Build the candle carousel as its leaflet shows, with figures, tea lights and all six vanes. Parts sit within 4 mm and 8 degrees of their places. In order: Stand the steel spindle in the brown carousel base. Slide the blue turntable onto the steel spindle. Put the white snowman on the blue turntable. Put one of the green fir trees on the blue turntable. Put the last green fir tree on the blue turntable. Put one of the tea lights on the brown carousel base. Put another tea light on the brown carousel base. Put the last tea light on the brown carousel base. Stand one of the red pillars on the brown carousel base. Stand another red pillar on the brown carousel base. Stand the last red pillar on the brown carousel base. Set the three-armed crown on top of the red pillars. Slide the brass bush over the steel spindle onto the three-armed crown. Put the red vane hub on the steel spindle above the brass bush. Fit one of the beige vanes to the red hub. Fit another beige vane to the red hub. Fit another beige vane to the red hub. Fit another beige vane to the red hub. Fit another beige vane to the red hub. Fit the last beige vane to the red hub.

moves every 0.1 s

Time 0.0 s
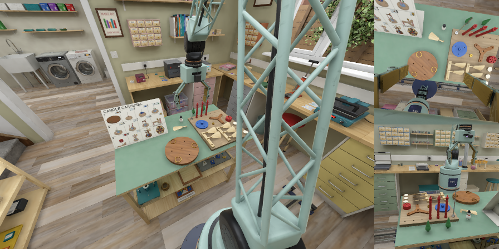C541 R509606427500600500591500542176e528454332

hold
B500496500
B500486500
B500473500
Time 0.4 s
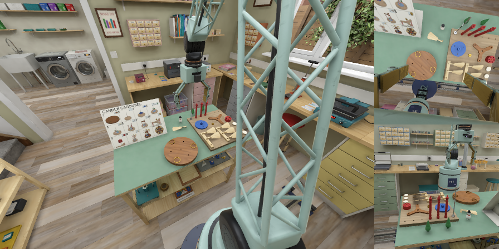C541 R509606427501600500591499542176e527454331

B500460500
B500450500
B500443500
B500441500
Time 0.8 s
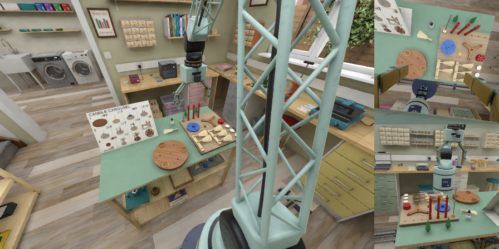C541 R509606427500600500591500542176e525454330

B500443500
B500448500
B500456500
B500467500
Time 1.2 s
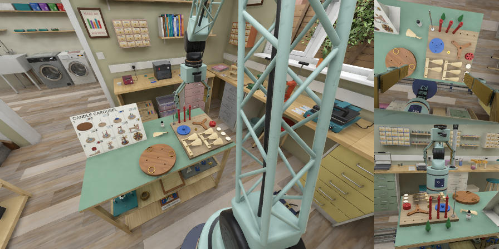C541 R509606427500600500591501542176e526454331

B500480500
hold
hold
hold
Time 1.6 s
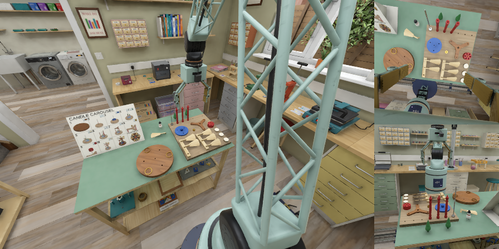C541 R509606427500600500591500542176e529454332

hold
hold
hold
R496505503500502500460
R490512507500505500460
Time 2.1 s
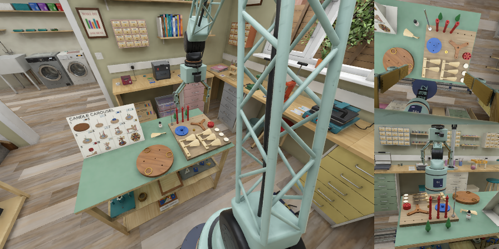C541 R508607427500600500591500541176e528455333

R481521513500510500460
R474529517500514500460
R469535521500516500460
R465539524501518500460
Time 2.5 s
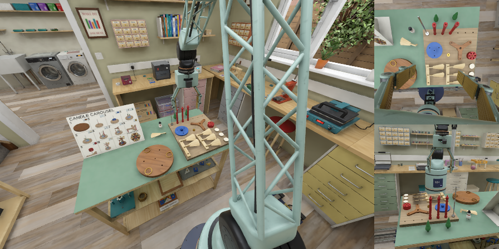C541 R498618434501600499597500523136e521461345

R463541524501519501460
R462541524502519501460
R463541525502519501460
R463541525502519501460
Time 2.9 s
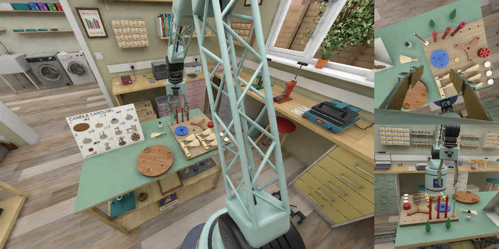C541 R482636445501600498600498494084e510474362

R464541525502519502460
R464540524502519502465
R468535521503517501500
R473530518503514501500
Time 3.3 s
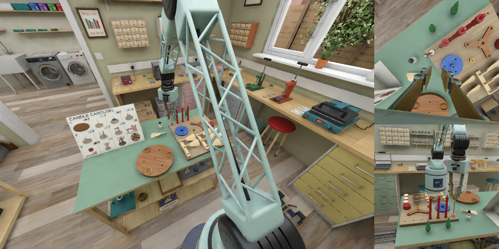C541 R468653454502600498594498467035e499489375

R481521513503509502500
R489513509502506502500
R494505504
hold
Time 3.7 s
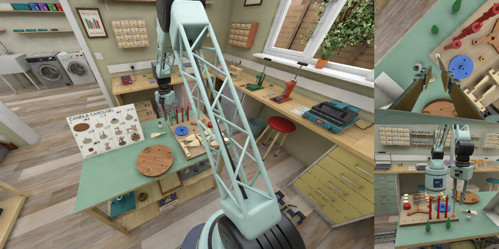C541 R462659459501600499590499457035e495495379

hold
hold
hold
R503502506
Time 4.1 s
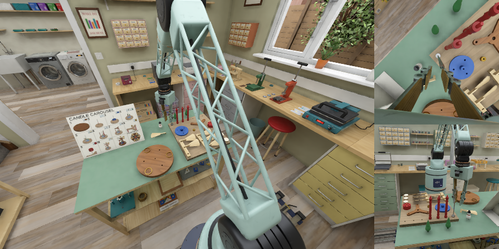C541 R462659459500600500590500457035e495494379

R506504513
R509508520
R511508523
R510507521
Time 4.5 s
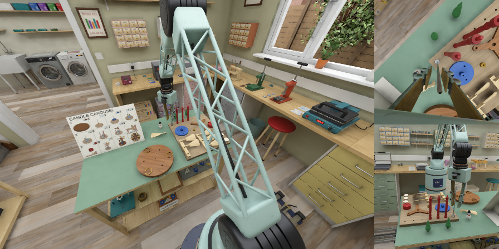C541 R465662466500600499590500457035e497499384

R507505515
R503503507
R501500502
hold
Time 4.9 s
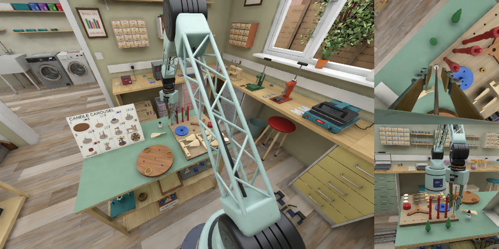C541 R467663470500600499590500457035e498501387

R500500500501500500465
hold
hold
hold
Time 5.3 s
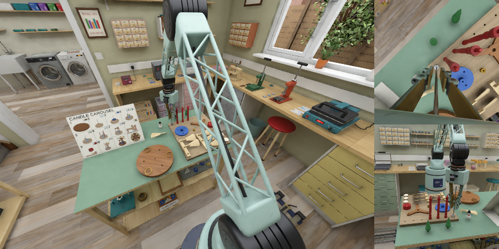C541 R467663470500600500590500457018e498501386

hold
hold
hold
hold
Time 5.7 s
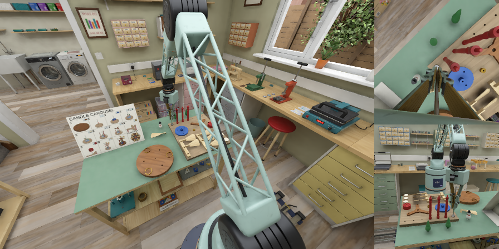C541 R467663470500600500590500457005e498501386

R500491500
R500482499
R499472495
R497470489
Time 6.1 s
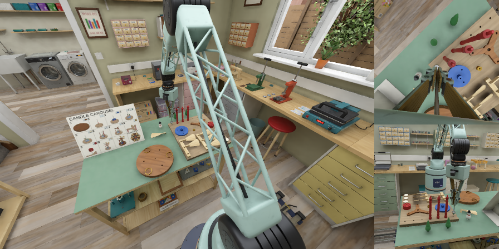C541 R467655469500600501590501457005e499497383

R495478473
R492488457
R490496446
R490496440
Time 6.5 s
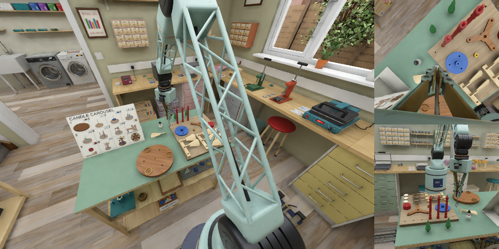C541 R463650450500600502590501457005e498486371

R489497438
R489498438
R489498439
R489498438
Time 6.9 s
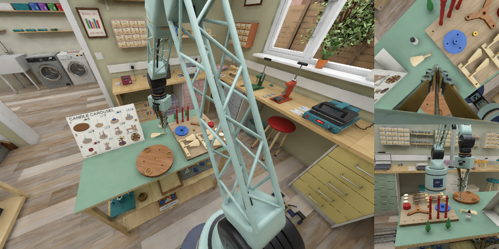C541 R458649423500600503590501457005e495475356

R488499438
R487501439
R485505440
R483509442
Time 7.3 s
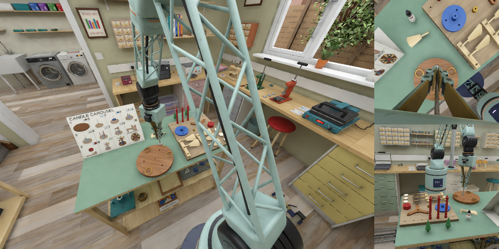C541 R452650398500600503590501457005e491468343

R483512449
R484513457
R488511471
R492507483
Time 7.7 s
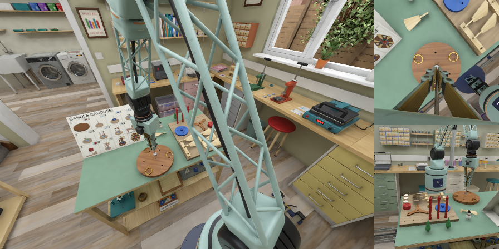C541 R446655382501600502590500457005e484467336

R497504492
hold
hold
hold
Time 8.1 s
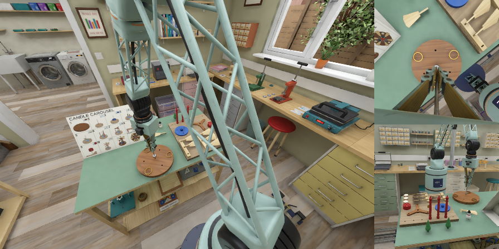C541 R446656380500600500590500457005e483468336

hold
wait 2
R500502500
R499505500
R499507500
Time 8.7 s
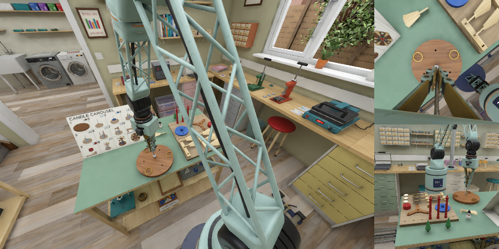C541 R446657380500600500590500457005e482469337

R500506500
R500506500
R500507500
R500509500
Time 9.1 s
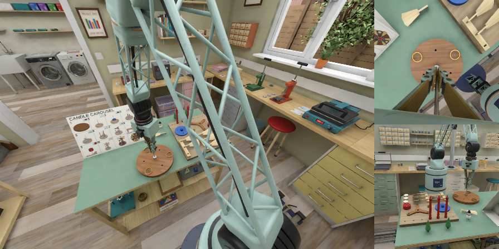C541 R446660380500600500590500457005e481470339

R500508500
R500505500
hold
hold
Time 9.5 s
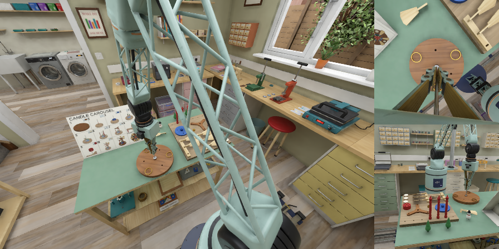C541 R446662380500600500590500457005e479472341

R500500500500500500529
hold
hold
hold
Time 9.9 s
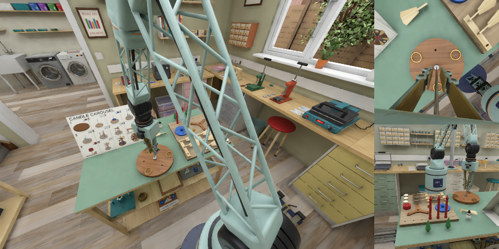C541 R446662380500600500590500457034e479472341

hold
hold
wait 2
R503499508
R507498516
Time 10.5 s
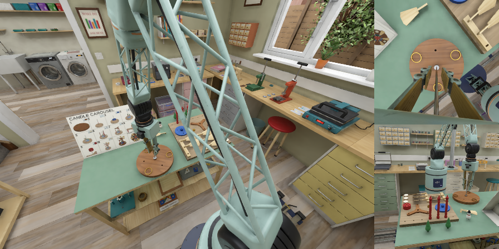C541 R446662381500600500590500457035e480472341

R514498528499497500500
R518498535498492501500
R518499535496484501500
R517500528495478501500
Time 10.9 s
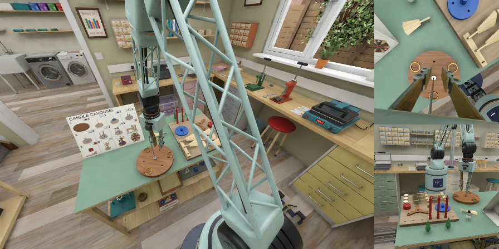C541 R453661394499600496595500469035e486474349

R516501526495475501500
R518501530493470500500
R519502534492466499511
R521503536491463498500
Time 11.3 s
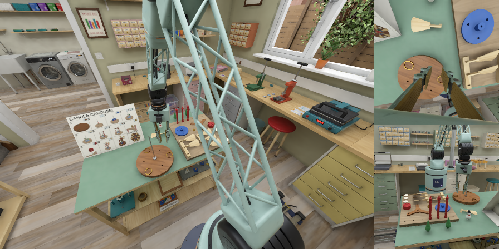C541 R459661405501599487600500506035e491480361

R523502537491462497500
R523502538492461495500
R523503538493461493500
R522502537495461492500
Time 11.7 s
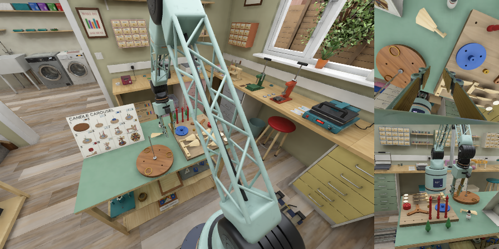C541 R470662423517596477577502564046e490491374

R523502538496461490500
R523502538497461489500
R521503538499461489500
R519502534501465489500
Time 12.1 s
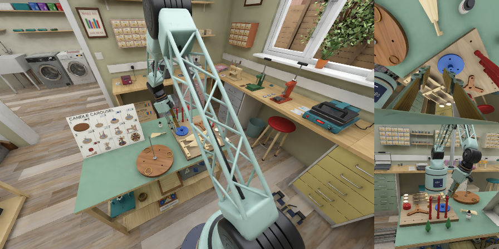C541 R480663439538591485530503595046e485500379

R516500528502471490500
R511500520502479493500
R506500512503486495500
R502500505503493497500
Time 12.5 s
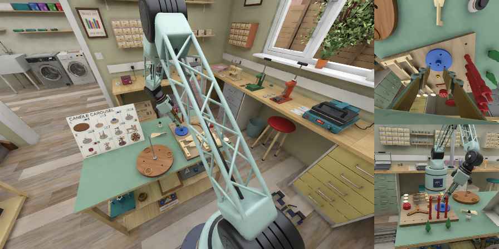C541 R486663448549587499499502600046e482501379

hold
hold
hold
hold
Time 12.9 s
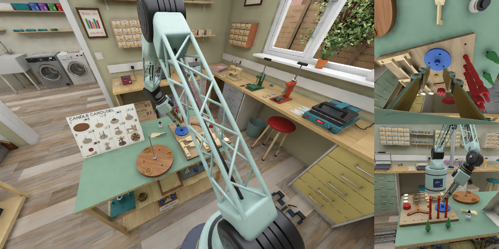C541 R486663448550587502497500600046e481501379

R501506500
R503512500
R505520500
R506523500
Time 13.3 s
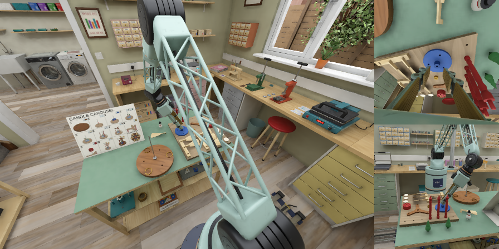C541 R487667448550587502497500600046e480504381

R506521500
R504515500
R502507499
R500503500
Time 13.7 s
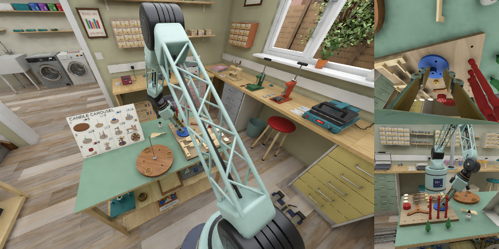C541 R489674448550586501497500600046e480507384

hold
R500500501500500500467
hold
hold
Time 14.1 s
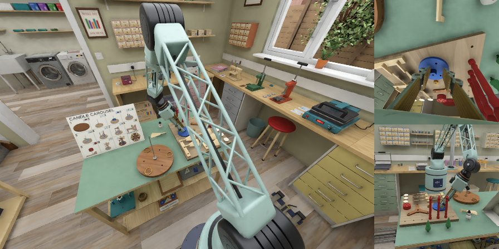C541 R489674448550586502497500600037e480507384

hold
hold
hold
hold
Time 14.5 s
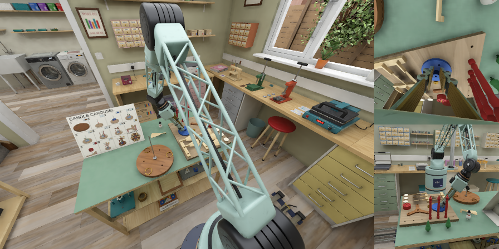C541 R489674448550586502497500600017e480507384

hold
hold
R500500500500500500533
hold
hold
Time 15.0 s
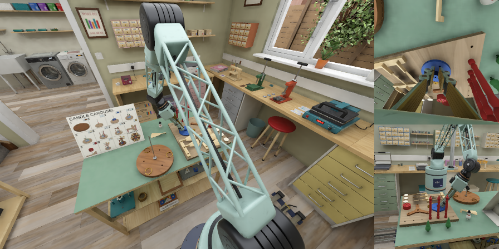C541 R489674448550586502497500600020e480507384

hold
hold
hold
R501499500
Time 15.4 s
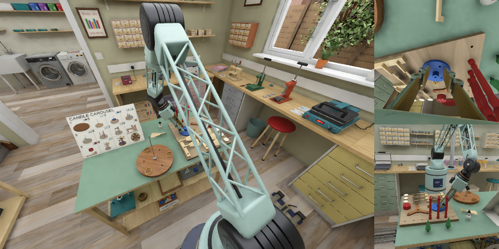C541 R489674448550586502497500600046e480507384

R503498500
R507497500
R511498500
R513499500
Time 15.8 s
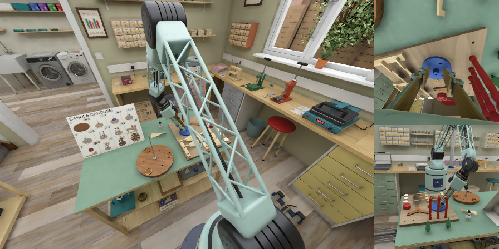C541 R492673448550586502497500600046e482506384

R513500501
R512501501
R509502500
R504502500
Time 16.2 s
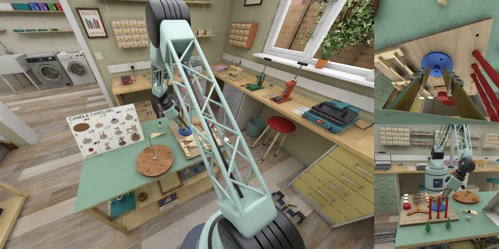C541 R497674449550587502497500600046e485505385

R501501500
hold
R500500500500500500467
hold
hold
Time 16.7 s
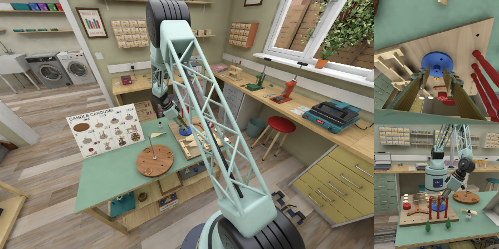C541 R497674449550587502497500600043e485506385

hold
hold
hold
hold
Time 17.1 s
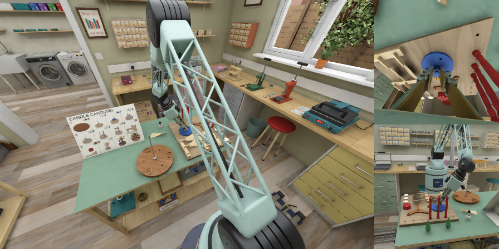C541 R497674449550587502497500600022e485505385

hold
R500492500
R500482499
R496470492500501500500
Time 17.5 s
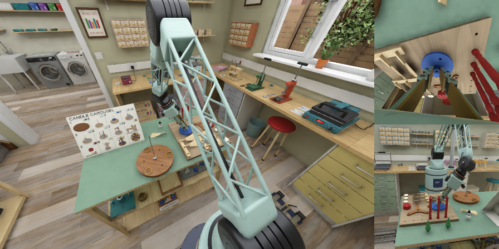C541 R497671448550587502497500600022e486503383

R492463483500503500500
R485461468500507500500
R481463457499509499500
R478465452498510499500
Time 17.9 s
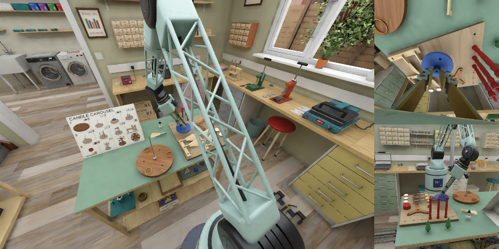C541 R491655437549587500504498600022e485490370

R477466452497511499500
R477466451497511500500
R478466452497511500500
R478465451497511500500
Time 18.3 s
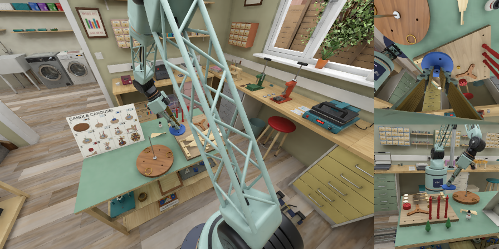C541 R481640416549587494517497598022e484479355

R477466452497511500500
R477466452497511499500
R478466452497511499500
R477466452497512500500
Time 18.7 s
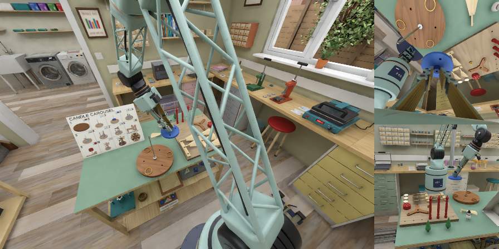C541 R472626396548587487531497595022e484469340

R476466453497512500500
R469472460496511500500
R463480469496510500500
R459493486497509500500
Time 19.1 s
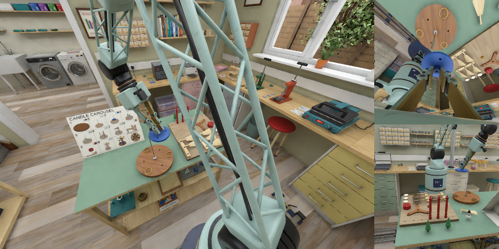C541 R459613379545587480544498590022e483464329

R460504500497507500500
R469509508
R481508508498503500500
R492504504
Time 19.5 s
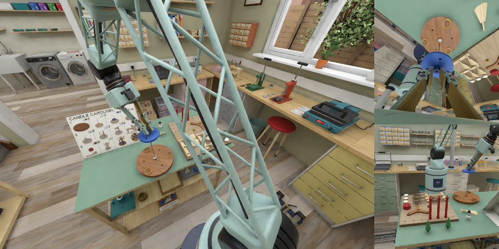C541 R446615380544586474550500586022e475471335

hold
R500501500501500501500
hold
hold
